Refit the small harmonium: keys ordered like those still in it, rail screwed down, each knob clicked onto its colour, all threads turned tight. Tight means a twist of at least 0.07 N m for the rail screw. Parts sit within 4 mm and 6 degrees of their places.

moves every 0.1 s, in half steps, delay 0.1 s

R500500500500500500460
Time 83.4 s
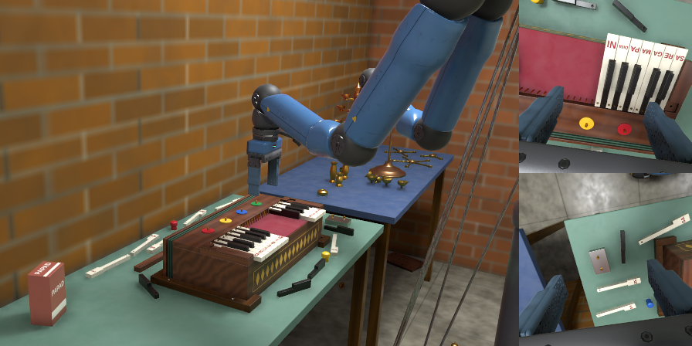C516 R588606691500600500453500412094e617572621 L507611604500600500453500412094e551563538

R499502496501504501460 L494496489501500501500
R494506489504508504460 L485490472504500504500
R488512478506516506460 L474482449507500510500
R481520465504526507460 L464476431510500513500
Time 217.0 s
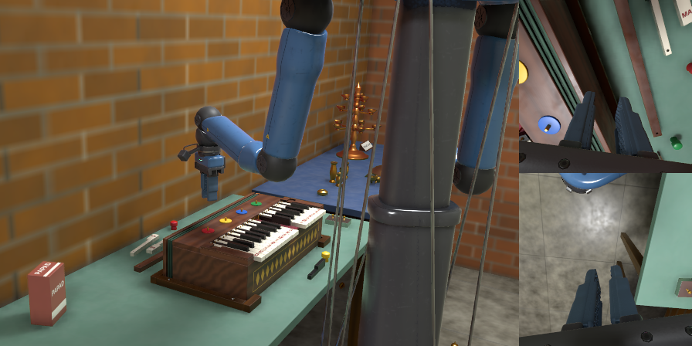C516 R616627656500600500402500521015e632589581 L467634650503600498445503584026e513587588

L439546519500464503500
L439552519500464503500
L441552521500466503500
L442552522501466504500
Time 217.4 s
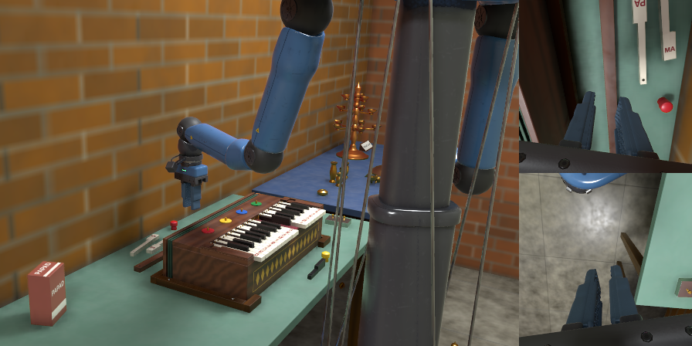C516 R616627656500600500402500521015e632589581 L455642654502600499426502568026e505584595

L445550519503466503500
L456544516501474501500
L469536512501482501500
L485524504501490501500
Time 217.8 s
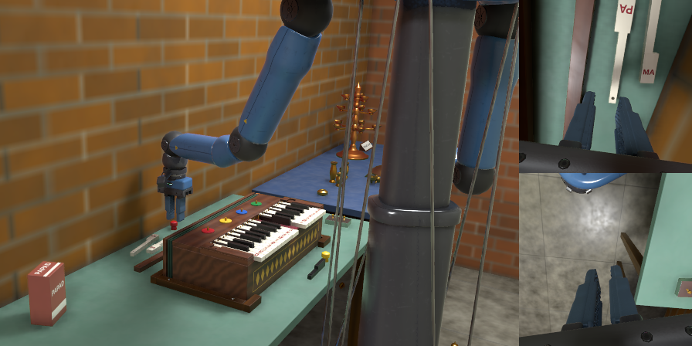C516 R615627657500600500402500521015e632589581 L442655659501600500411501545026e495578603

L496514501
hold
hold
hold
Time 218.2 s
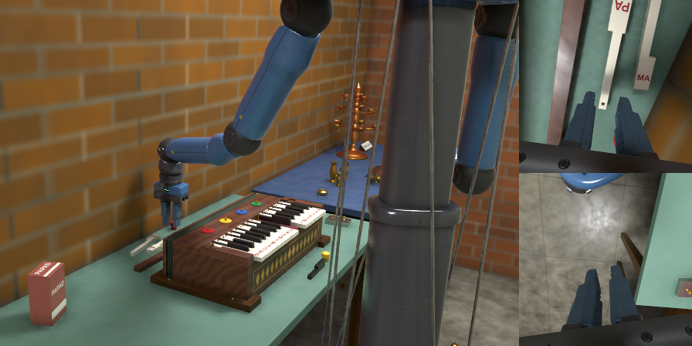C516 R616627656500600500402500521015e632589581 L439659660500600500409500541026e493576605

hold
L500518500
L500536500
L500538500499498501500
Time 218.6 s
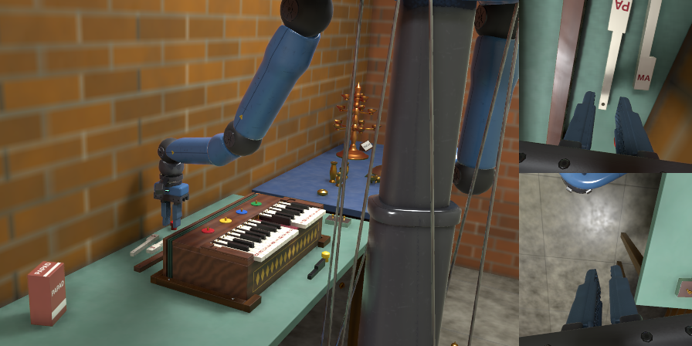C516 R616627656500600500402500521015e632589581 L439660660500600500409500541026e492576605

L499532499
L500522500
L500512500
L500504500
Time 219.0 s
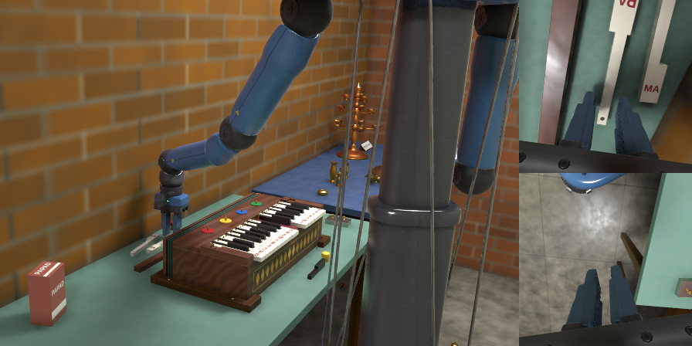C516 R615627657500600500402500521015e632589581 L439668660500600500408500540026e490574608

hold
hold
L500500500500500500474
hold
hold
